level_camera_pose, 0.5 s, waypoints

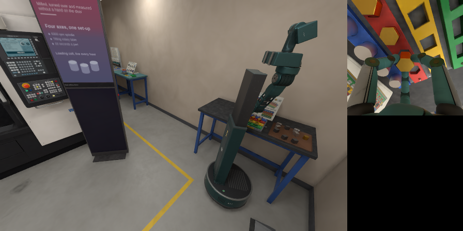R 933 701 1323, 0 100 -1, -97 0 24, 30, tips 0 -23 152, 20 12 152, -20 12 151. Base. Camera 775, 2 50 87, 100 -4 0
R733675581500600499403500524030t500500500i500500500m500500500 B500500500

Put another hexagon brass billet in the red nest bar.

R734676581500600500403500523015t500518492i479486488m520487489
